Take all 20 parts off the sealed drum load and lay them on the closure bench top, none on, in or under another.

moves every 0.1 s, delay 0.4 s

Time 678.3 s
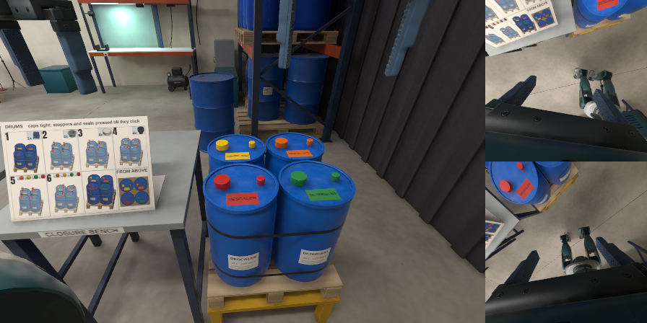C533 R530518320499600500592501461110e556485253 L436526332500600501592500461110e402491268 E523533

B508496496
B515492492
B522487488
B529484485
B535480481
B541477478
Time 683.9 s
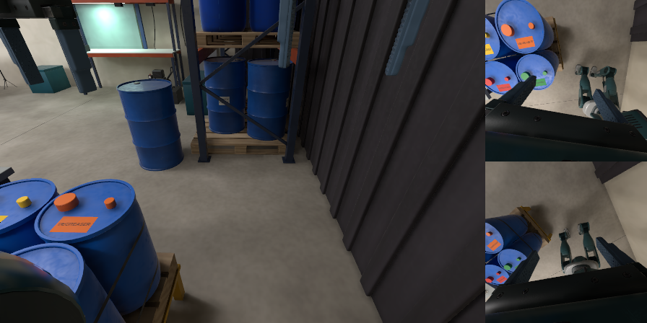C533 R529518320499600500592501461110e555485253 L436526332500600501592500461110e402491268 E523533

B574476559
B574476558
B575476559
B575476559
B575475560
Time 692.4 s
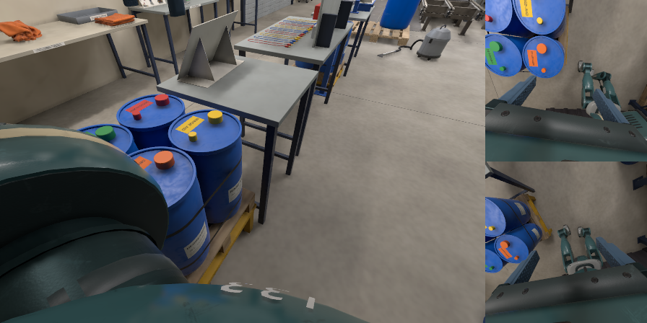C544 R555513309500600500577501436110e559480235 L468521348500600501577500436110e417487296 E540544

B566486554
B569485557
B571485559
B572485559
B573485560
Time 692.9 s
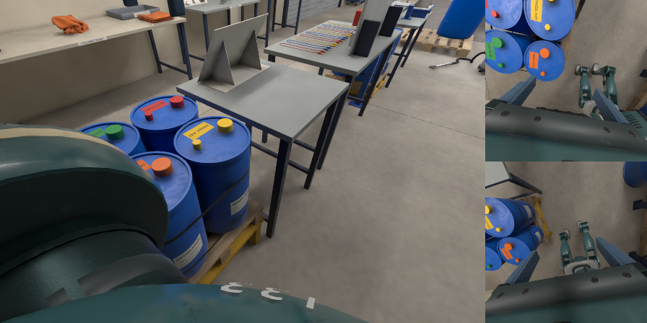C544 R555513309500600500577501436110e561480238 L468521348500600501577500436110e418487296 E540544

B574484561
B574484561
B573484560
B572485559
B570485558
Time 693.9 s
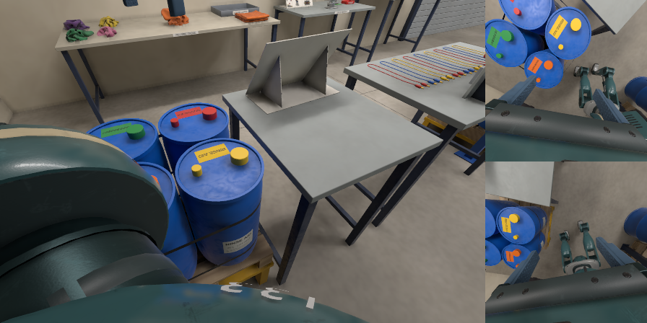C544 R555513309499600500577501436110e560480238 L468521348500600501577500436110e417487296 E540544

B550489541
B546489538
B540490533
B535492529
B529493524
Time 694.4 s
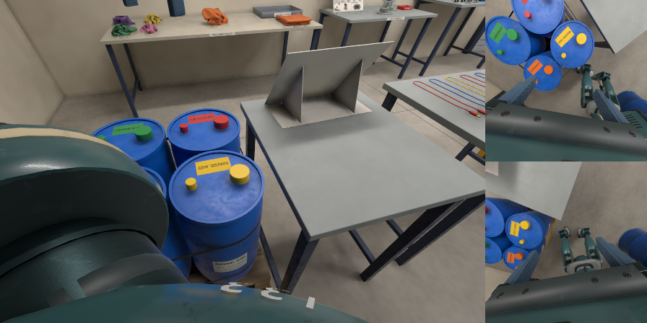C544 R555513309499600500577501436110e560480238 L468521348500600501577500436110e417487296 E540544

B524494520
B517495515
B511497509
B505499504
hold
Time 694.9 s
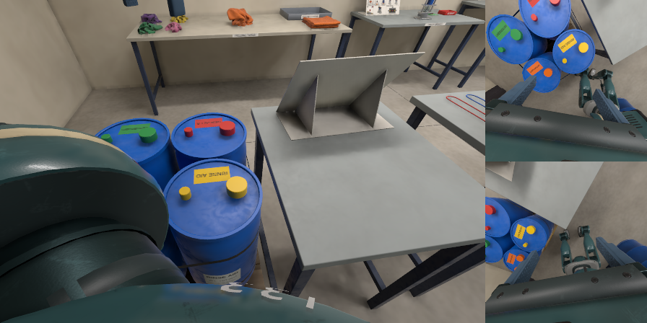C544 R555513309499600500577501436110e560480236 L468521348500600501577500436110e417487296 E540544

hold
hold
hold
hold
hold
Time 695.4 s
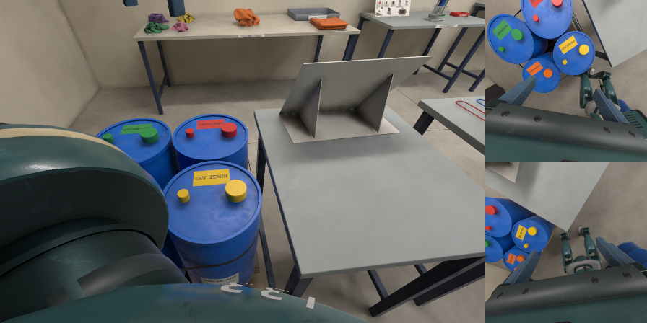C544 R555513309499600500577501436110e561480238 L468521348500600501577500436110e418487296 E540544

hold
L499501500
L497503501500497499500
L493506503499494498500
L488509504499491498500
L484513504499488497500
L482518505498486496500
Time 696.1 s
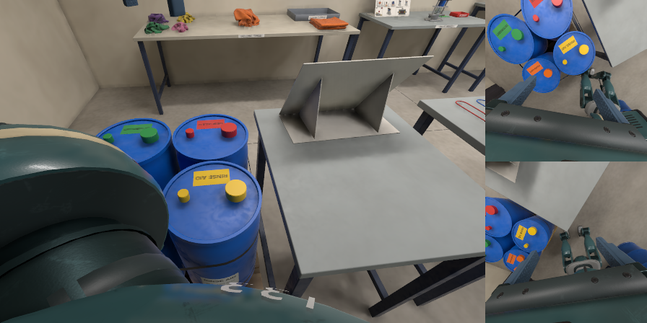C544 R555513309499600500577501436110e561480238 L468521348500600501577500436110e418487296 E540544

L480523505497483495500e481519500
L480528505496481495500e479523501
L481533504494480495500e478526502
L484538503493479495500e479528503
L489543501492478495500e480532504
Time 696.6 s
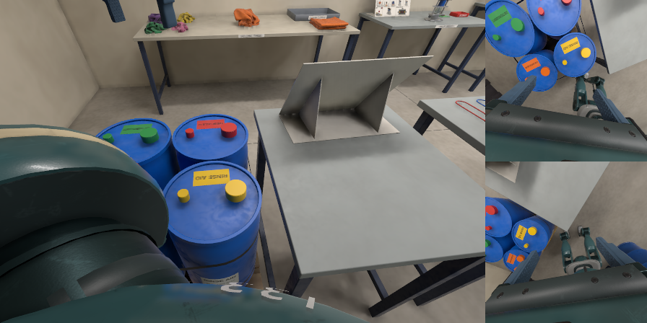C544 R555513309499600500577501436110e561480238 L462527350505600499587495451110e412492295 E540544

L495546500491479495500e482534506
L502549498489480495500e484537509
L509550496489482496500e487539512
L515552495489483498500e491540515
L520551494490485500500e496539518
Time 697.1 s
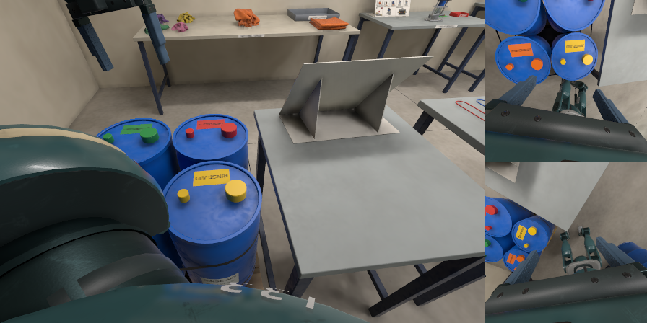C544 R555513309499600500577501436110e561480238 L453546352517598492598482488110e400506296 E540544

L526549493491488501500e502537522
L531545491492491502500e506536524
L535542490493493504500e511533527
L536539492496495506500e516528530
L534535494500497508500e520522530
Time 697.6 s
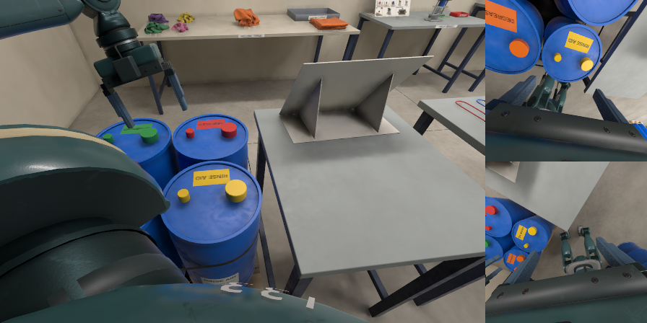C544 R555513309499600500577501436110e561480238 L457570350527594482595477522110e395526303 E540544

L533530495503499508500
L531525495504500508500
Re500499500 L529521496506501508500e526507525
L527517498508501507500e525501523
L525513500510501507500e526497522
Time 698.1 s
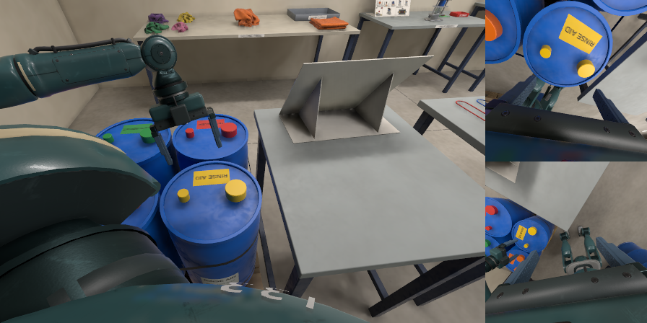C544 R555513309500600500577501436110e561480238 L474593346524594474592487537110e402542318 E540544

Re501499499 L521511499509501507500e524496518
L516508500508500505500e520495514
Re500502501 L513506501508501504500e517494511
L510504501506501503500e514494508
L507502502505500502500e511497506
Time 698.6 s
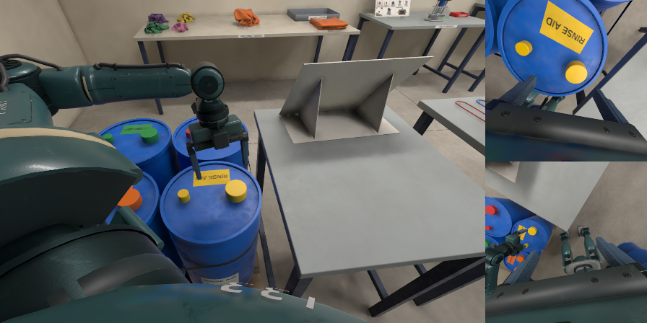C544 R555514309500600500577501436110e561480238 L491606344508599486593497536110e415546331 E540544

L505501502504500501500e506496503
hold
L501500500
hold
hold
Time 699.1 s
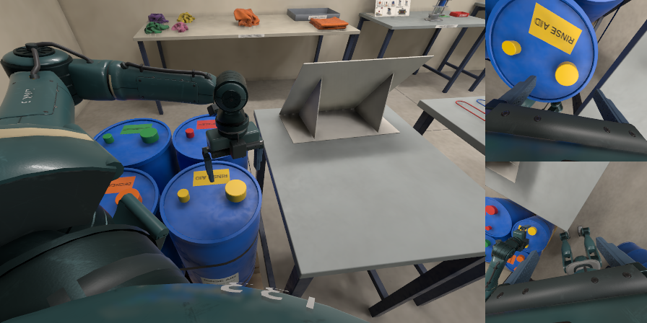C544 R555513309499600500577501436110e561480238 L497608345501600497594500535110e423543336 E540544

L500501500500500501467
L499509499
L499520498
L499532499
L499538500
L500532500
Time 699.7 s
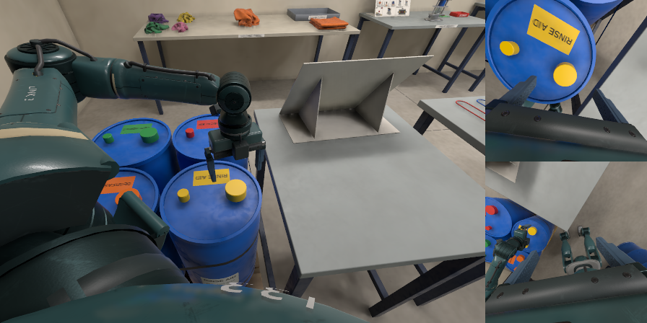C544 R555513309500600500577501436110e561480238 L498609345500600500594500535104e424542337 E540544

L500520499500501500460
L500510500501500500460
L500504500501500500460
L500501500500500500460
L501500500500500499460
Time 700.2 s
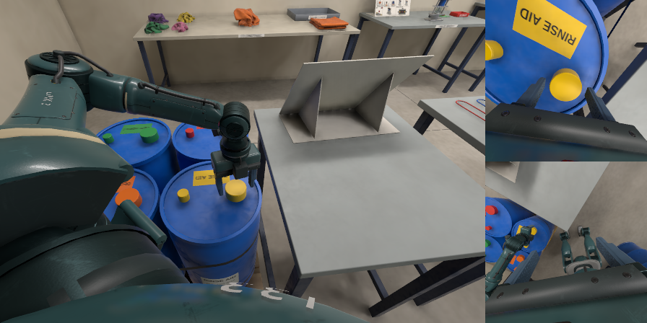C544 R555513309500600500577501436110e561480238 L498624344499600500594501535077e427546338 E540544

L501500500500500499490
L501500500500500499490
L501500500500500499490
hold
hold
hold
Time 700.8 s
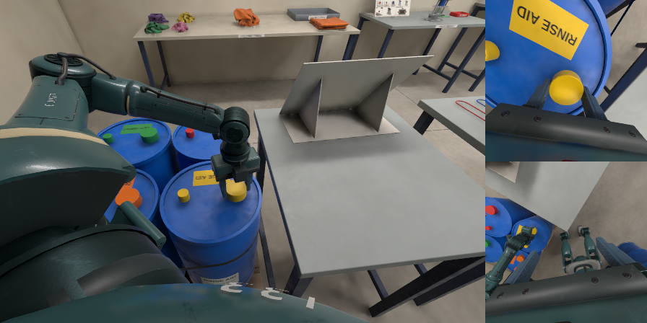C544 R555513309500600500577501436110e561480238 L497626345499600500594501534057e427547338 E540544

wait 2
L501496500
L501490500
L501483500
L502478499
L512472492500502500500e506491504
L524469483500504500500e518488508
L535477475500505501500e534490515
Re500500500 L542488471500506501500e545494516
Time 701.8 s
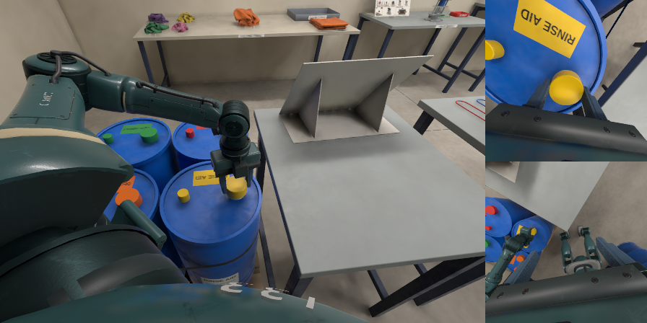C544 R555513309499600500577501436110e561480238 L498621345500600500594500535057e426546338 E540544

L546495469500507500500e554495515
L546499468499507500500
L547501468499507499500
L547503468500507499500
L546507468500507499500e556503499
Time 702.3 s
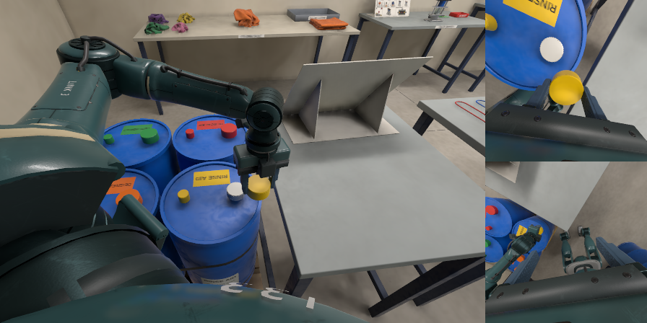C544 R555514309500600500577501436110e561480237 L514610333499600501596501526057e439542343 E540544

L543513469500507500500e554505495
L536523475500506500500e546511493
L527531481500504499500
L514531490
L505527497
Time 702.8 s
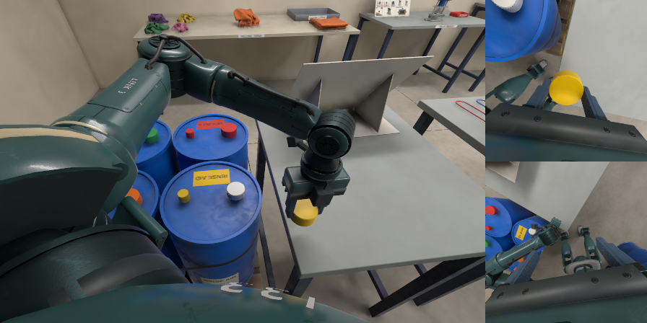C544 R555514309500600500577501436110e561480238 L539612317499600500599501514057e469543346 E540544

L500519501
L500512501
L499506500
hold
hold
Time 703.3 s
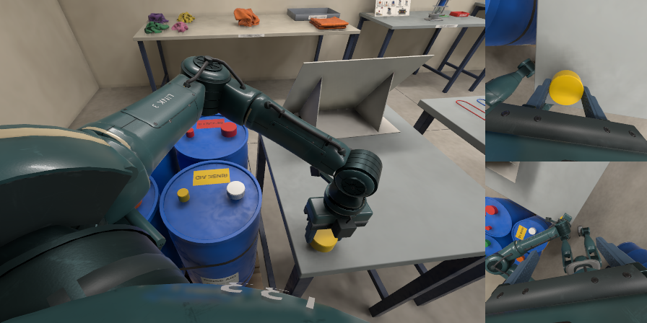C544 R555513309500600500577501436110e561480238 L549625310500600500600500509057e485550343 E540544

hold
L499505500500500500513
hold
hold
hold
hold
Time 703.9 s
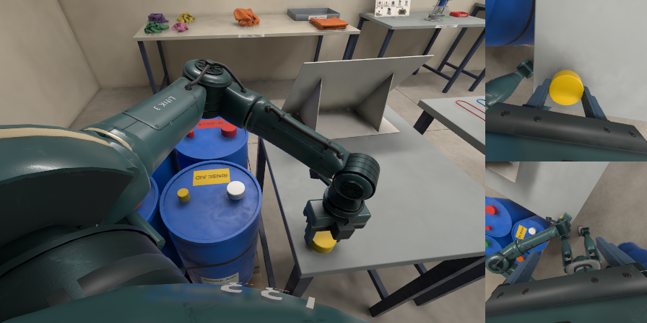C544 R555513309500600500577501436110e561480238 L549627310500600500600500509057e485551343 E540544

hold
L501491500
L500482501
L496471503500502500500
L490465507500505500500e484478506
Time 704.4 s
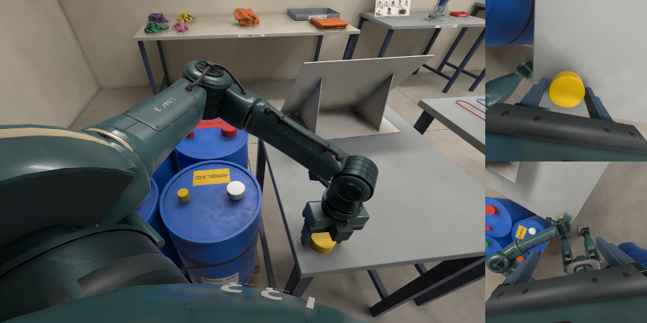C544 R555513309499600500577501436110e561480238 L548628310499600500600500509070e485552343 E540544

L478468516500509500500
L467477523500514500497
L459486528500517500500
L458492529500517501500
L458497529500517501500
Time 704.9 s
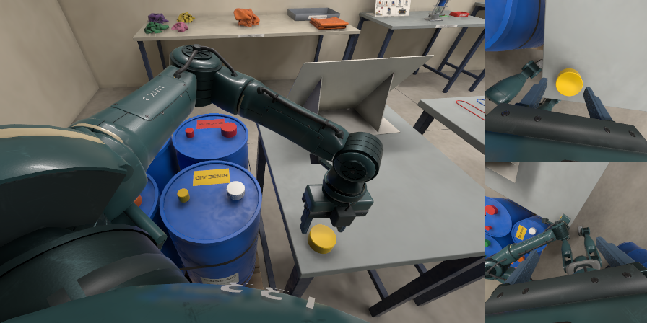C544 R555513309499600500577501436110e561481238 L546616312500600501600500504070e481546344 E540544

L457499529500518501500e450497495
L457500530500518501500e448497492
L458501529500518500500e451500488
Re500500500 L459504528500518500500e454503486
L461507527500517500500
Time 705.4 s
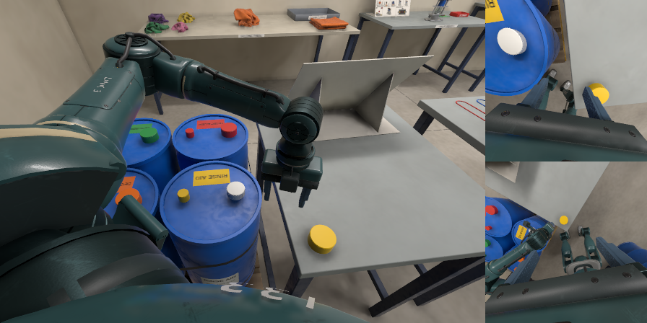C544 R555513309499600500577501436110e561480238 L524610327500600501597500474067e456542346 E540544

L469512522500513501500
L478517515500509501500
L488516508500505501500
L495513503500502500500
L499507501
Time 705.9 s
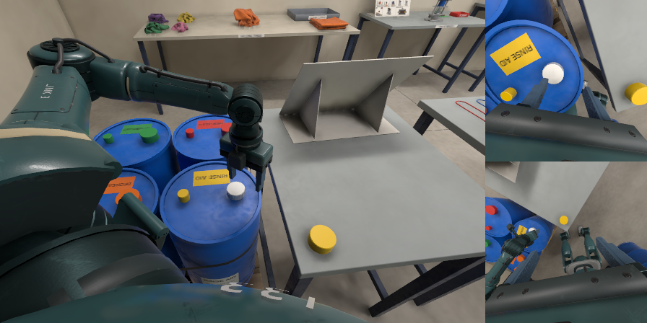C544 R555513309499600500577501436110e561480238 L504612340501600500585500447067e430543340 E540544

hold
hold
hold
hold
L500508500
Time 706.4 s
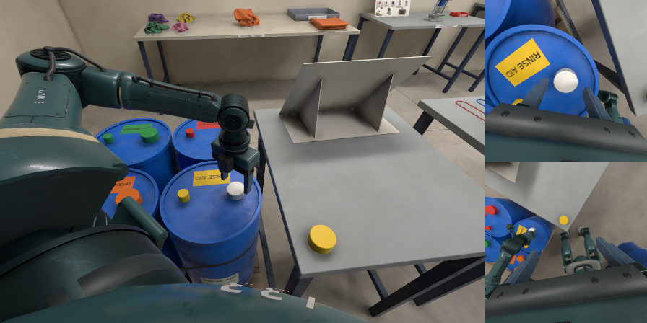C544 R555513309499600500577501436110e561480238 L498619344500600500580500440067e425545337 E540544

L500516500
L500518500
L500514500500500500460
L500508500500500500460
L500503500500500500460
L500501500500500500460
L501501499500500500490
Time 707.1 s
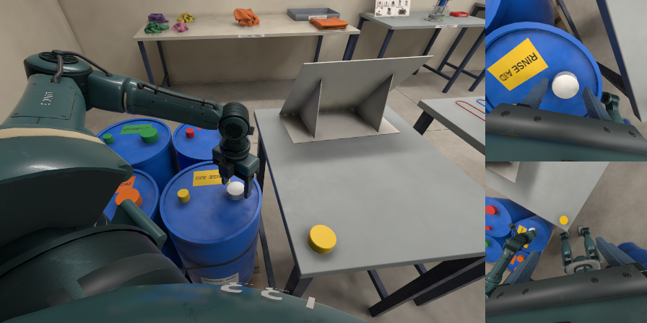C544 R555513309500600500577501436110e561480238 L498624344500600500580500440066e426546338 E540544

L501501499500500500490
L501501499500500500490
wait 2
L501501499500478500500
L501501499500456500500e501498501
L501501499500447500500
L501501499500446500500
L501500499500445500500
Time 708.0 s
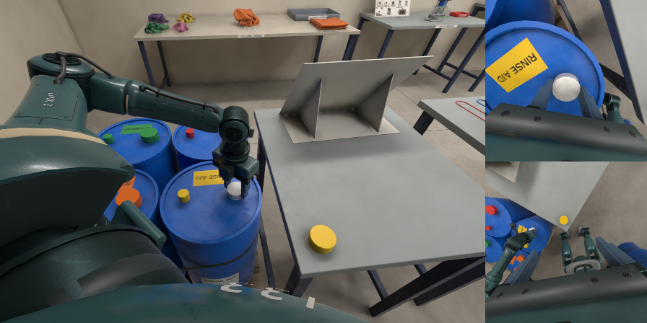C544 R555513309500600500577501436110e561480238 L498626345500600500580500440049e427547338 E540544

L501500499500445500500
L501500499500445500500
L501500499500446501500e501500501
L501500499500446501500
L501500499500449500500
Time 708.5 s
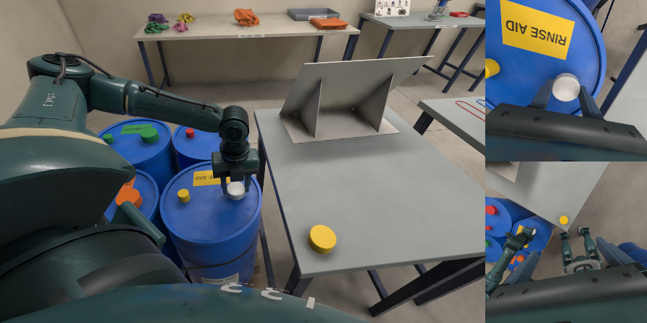C544 R555513309500600500577501436110e561480238 L498626345500600500597500524049e427547338 E540544

L501500499500467500500
hold
L501501499500497500500
hold
hold
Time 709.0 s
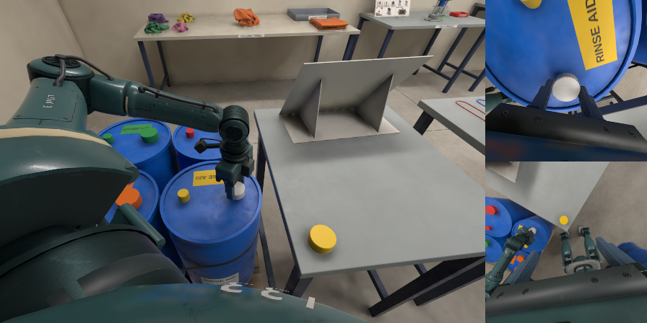C544 R555513309500600500577501436110e561480238 L497625345500600500535500594049e426548338 E540544

L501501499500500500512
hold
hold
hold
hold
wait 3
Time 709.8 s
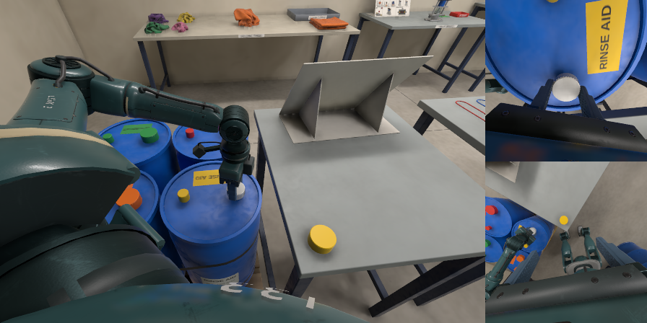C544 R555513309500600500577501436110e561480238 L497625345499600500524500597049e427548338 E540544

L500499500500504500500
L500499500500522500500e501495501
L500500501500542500500
L500500500499553500500
L500501500499555500500
L500500500500555500500
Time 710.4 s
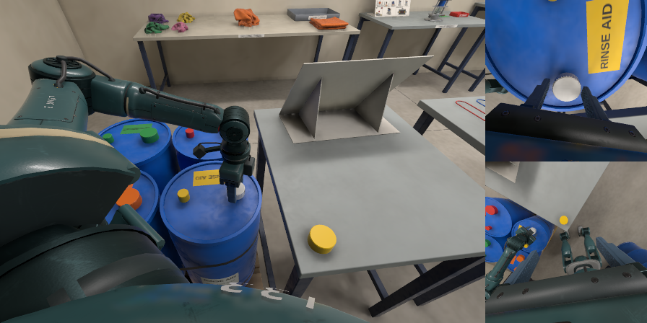C544 R555513309499600500577501436110e561480238 L498626344499600500524500597061e427548338 E540544

L500500500500555499500
L500500500500554500500e500495501
L500500500500554500500
L500500500500555500500
L500500500500555500500
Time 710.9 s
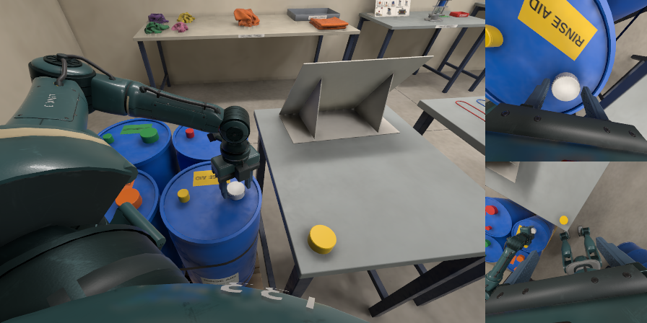C544 R555513309499600500577501436110e561480238 L498626345499600500592500540061e427548338 E540544

L500500501500554500500
L500500500500554500500
L500500500500554500500e501496501
L500500500500555500500
L500500500500555500500
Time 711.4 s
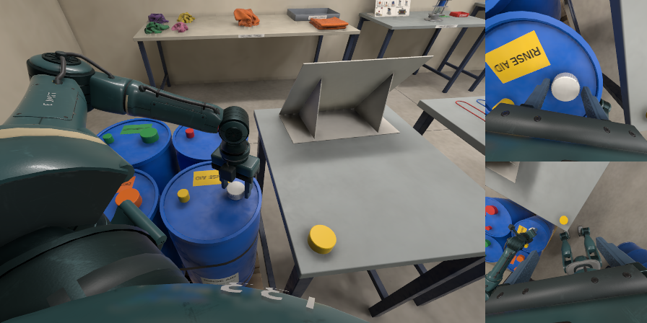C544 R555513309499600500577501436110e561480238 L498626344500600501584500445061e427547338 E540544

L500500500500555500500
L500500500500555500500
L500500500500554500500e501498501
L500500500500555500500
L500500500500555500500
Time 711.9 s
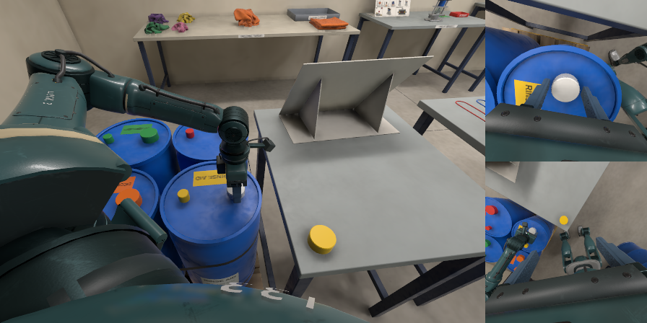C544 R555513309499600500577501436110e561480238 L498626345500600501500501400061e427546338 E540544

L500500500500555500500e500497502
L500500500500554500500
L500500500500554500500
L500500500500555500500
L500500500500555500500e501498501
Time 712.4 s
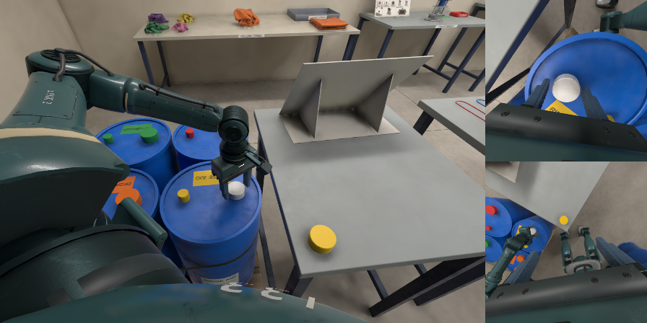C544 R555513309499600500577501436110e561480238 L498626344500600500416500447061e427546338 E540544

L500500500500555500500
L500500500500554499500
L500500500500551500500
L500500500500532500500
L500500500500513500500
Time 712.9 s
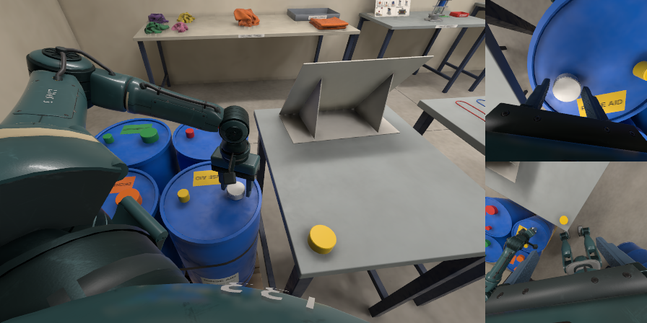C544 R555513309500600500577501436110e561480238 L498626344500600500409500542061e428545339 E540544

hold
L500500500500500500460
L500500500500499500460
L500500500500499500460
L500500499499500500460
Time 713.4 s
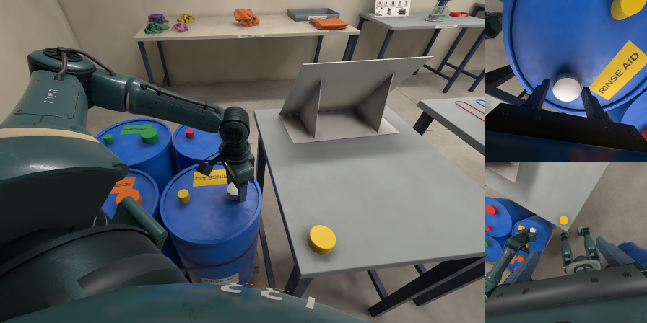C544 R555514309499600500577501436110e561480238 L498626344500600500456500590061e428545339 E540544

L500500499499500500490
L500500499500500500490
Re500501500 L500500499500500500490e501496500
hold
hold
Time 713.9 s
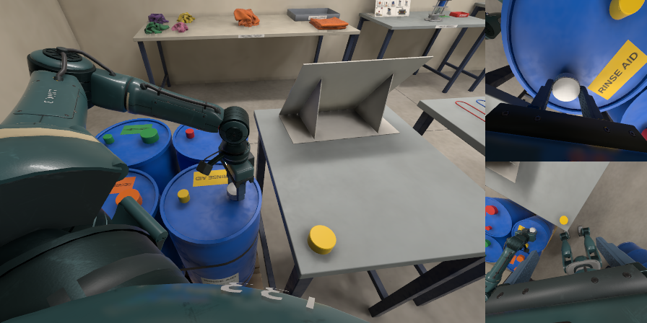C544 R555514309499600500577501436110e561480238 L498626345499600500456500590049e428545339 E540544

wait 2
L500500499499477500500
L501499499500454500500
L501499499500444500500
L501499499500443500500e499501501
L501499499500442500500
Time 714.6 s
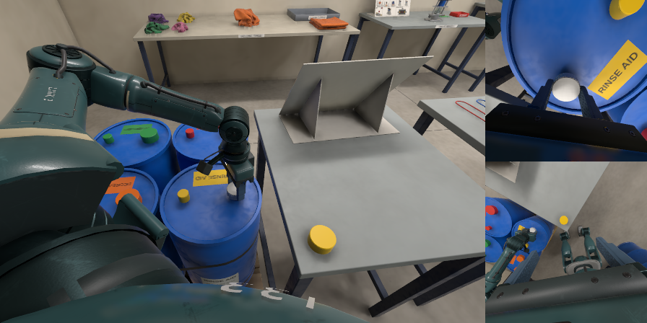C544 R555513309499600500577501436110e561480237 L498626345500600500456500590049e428544339 E540544

L501499499500442500500
L501499499500443500500e500500501
L501499499500443500500
L501499499500443500500
L501499499500443500500
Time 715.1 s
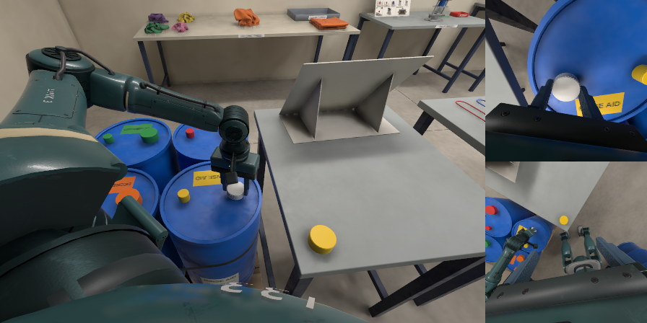C544 R555513309500600500577501436110e561480238 L498626345500600500401500517049e427545338 E540544

L501499499500443500500e501499501
L502499499500442500500
L502499499500443500500
L502499499500443500500
L502499500500443500500
